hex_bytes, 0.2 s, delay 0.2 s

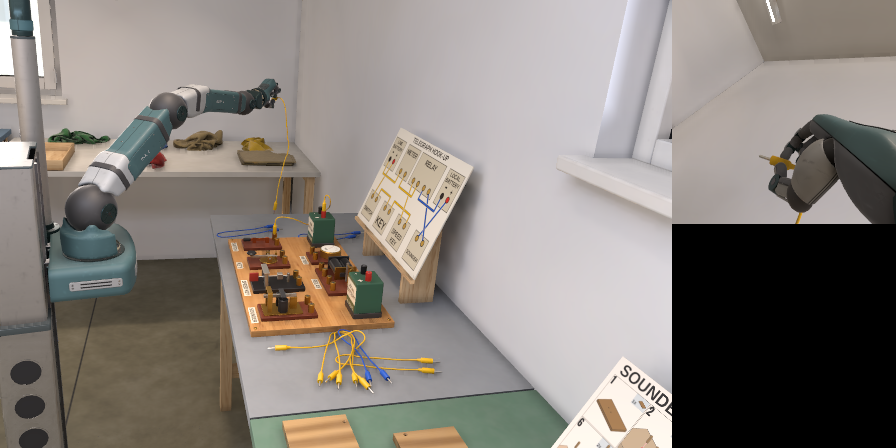R -189 301 2133, 36 53 77, 22 -85 48, 1, tips 19 35 107, 19 56 108, 7 45 63. Base. Camera 755, 2 33 94, 100 -7 0

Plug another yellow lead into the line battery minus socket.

79F5E58E981A6B7676FFE800800800800800800800800800800800800
